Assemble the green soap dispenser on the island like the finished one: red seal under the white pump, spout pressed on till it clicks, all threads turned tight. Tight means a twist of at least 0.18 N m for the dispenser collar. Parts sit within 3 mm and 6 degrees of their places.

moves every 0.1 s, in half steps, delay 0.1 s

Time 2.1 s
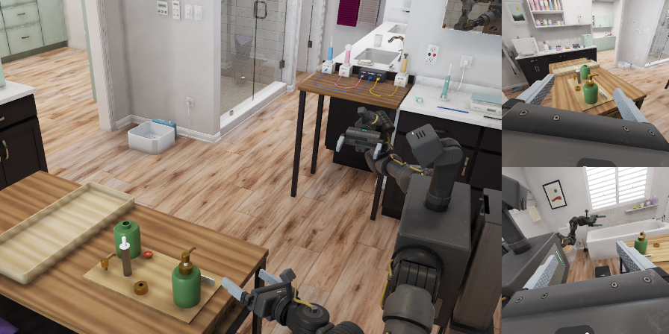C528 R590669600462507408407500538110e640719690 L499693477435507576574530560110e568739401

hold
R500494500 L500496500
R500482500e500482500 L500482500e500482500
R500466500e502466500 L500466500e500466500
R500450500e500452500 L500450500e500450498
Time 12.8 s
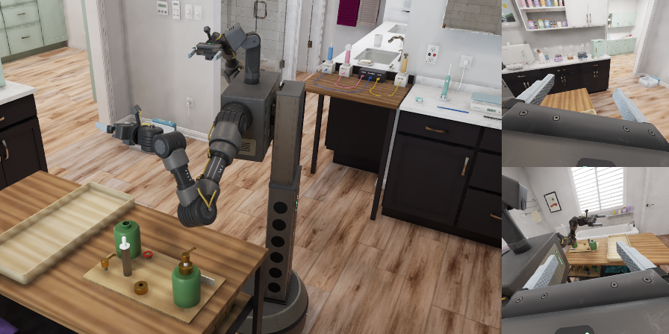C528 R452646780478507403403500522110e488696877 L383670644424507564563530572110e463716580

hold
R500500500
hold
hold
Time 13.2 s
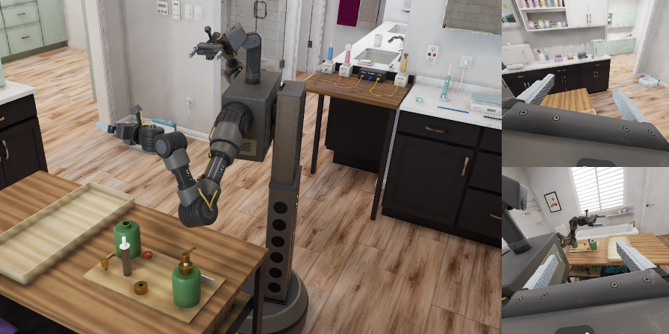C528 R453646780478507403403500522110e488696877 L384670644424507564563530572110e463716580

hold
hold
hold
hold
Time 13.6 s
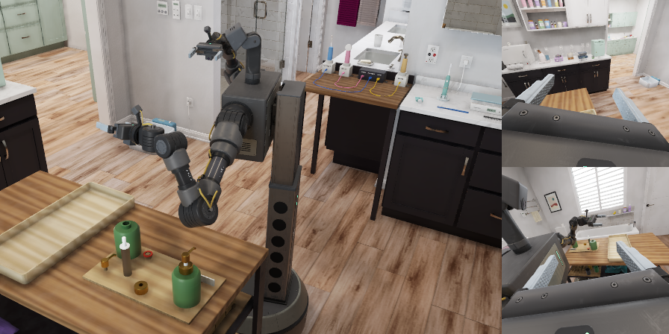C528 R452646780478507403402500522110e487696877 L384670644424507564563530572110e464716580

hold
B501500504
B501500510
B502500516
B503500522
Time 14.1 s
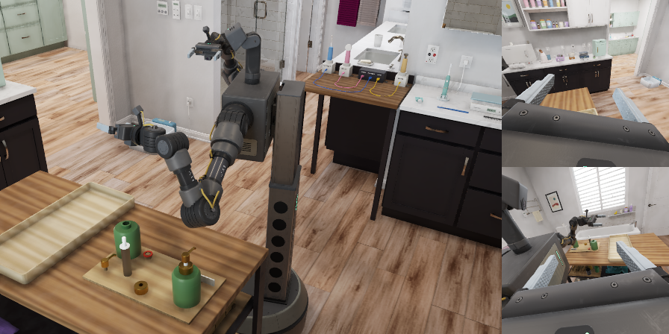C528 R451646779480507402402500520110e485696877 L385670641422507563562530573110e465716579

L500500498 B505500529
L500500498 B505500536
R498500498 B506500540
B507500546
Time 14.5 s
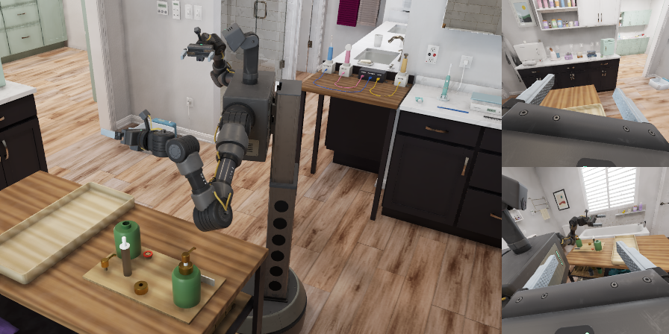C528 R444646773489507401401500511110e470696874 L391670629417507555554530578110e476716576

B508500551
L500500498 B508500557
B509501561
B510501567
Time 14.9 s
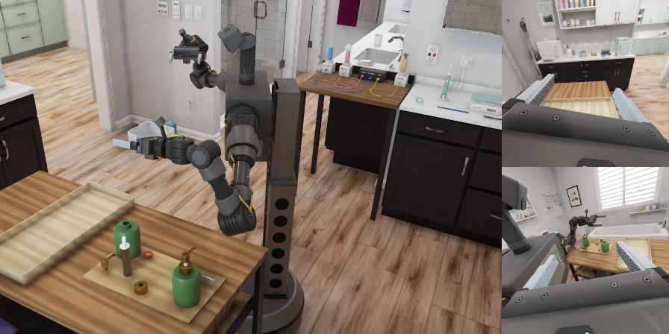C528 R433646760505507400400500495110e444696865 L404670610409507541541530586110e495716571

B510501570
R499500497 B510501571
L502500501 B511501577
B511501580
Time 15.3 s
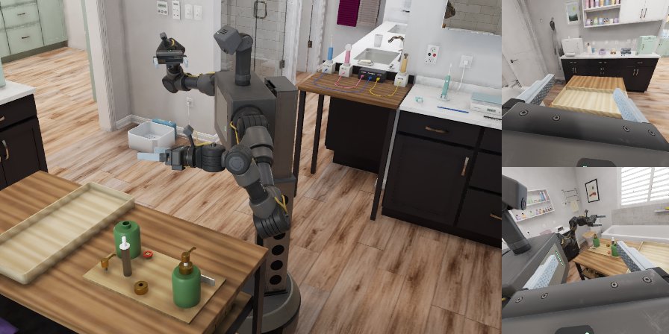C528 R422646741526507404404500474110e412696847 L426670589402507520522530593110e523716570

B511501580
L501500498 B512501582
B513501585
B512501584
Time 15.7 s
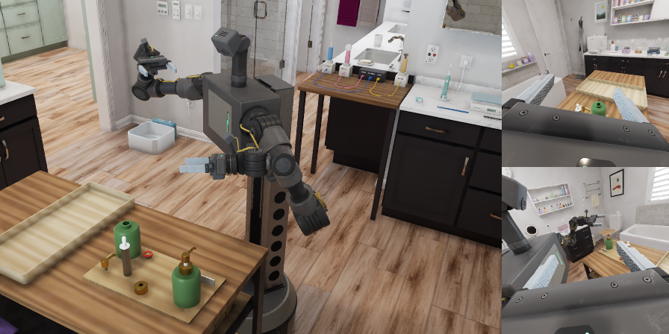C528 R416646720547507412412500453110e379696817 L453670572400507499501530595110e555717577

B512501585
B512501584
B512501584
B512502583
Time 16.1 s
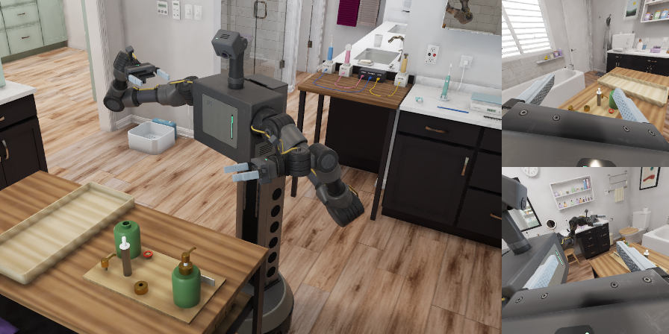C528 R415646691570507429429500430110e354696779 L492670560405507471474530592110e585717591

B512502581
B511502579
B511501575
B510501572
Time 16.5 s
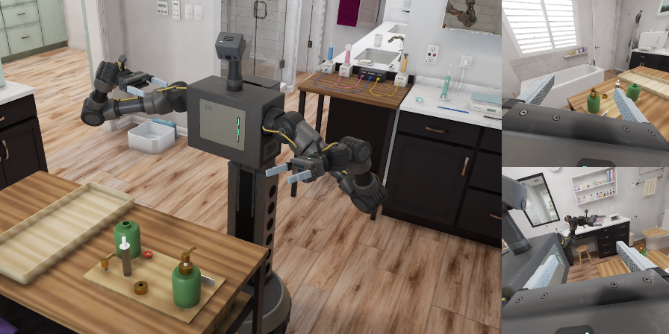C528 R420646667585507448448500415110e340696737 L527670559415507448452530583110e610717612

B510501569
B509501566
B509501560
B508501556
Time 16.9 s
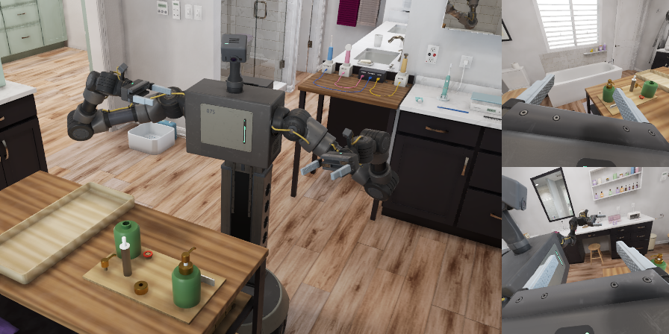C528 R429646649594507466466500406110e336696699 L556670565427507432436530571110e627716634

B507501552
R498500502 L498498500 B506501546
B505501539
B505501535
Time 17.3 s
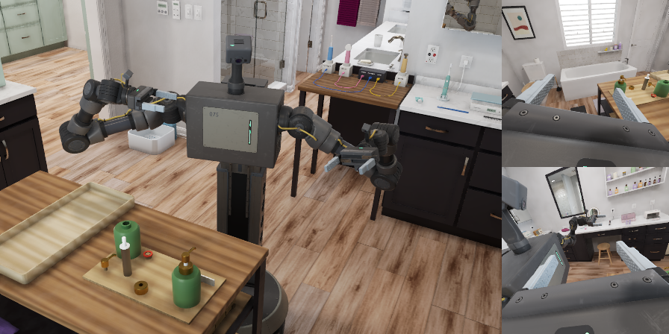C528 R438646637598507481481500402110e339696672 L576670572438507422427530561110e636716652

L498500500 B504501528
B503501522
L498500500 B502501515
B501501509
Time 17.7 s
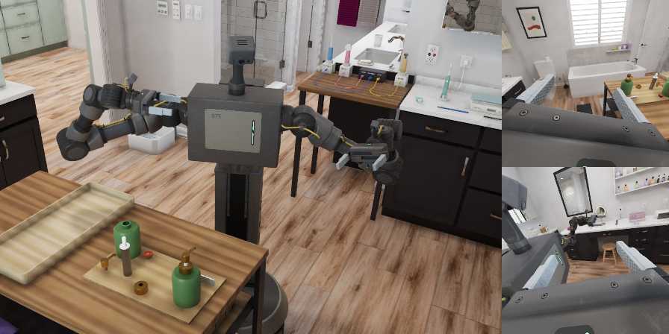C528 R443646631599507488488500401110e342696657 L586670577444507417422530555110e640716663

R498500502
L498500500
hold
hold
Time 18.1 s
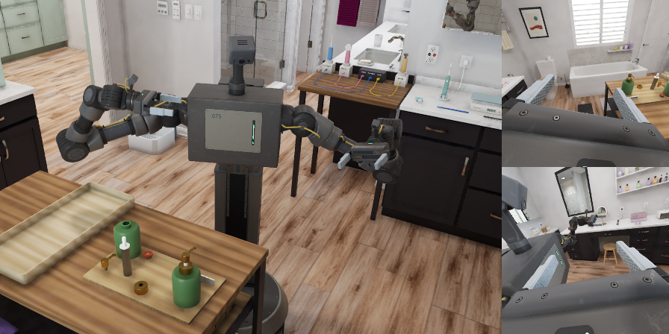C528 R443646631599507489489500401110e342696654 L586670578445507417422530554110e640716665

hold
B500500500 E495502
E474509
E442520
E408531
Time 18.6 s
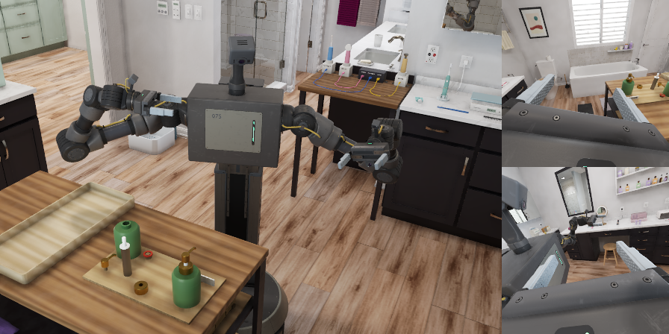C528 R443646631599507489489500401110e342696654 L586670578445507417421530554110e640716665

E384540
E374543
E382541
E407532
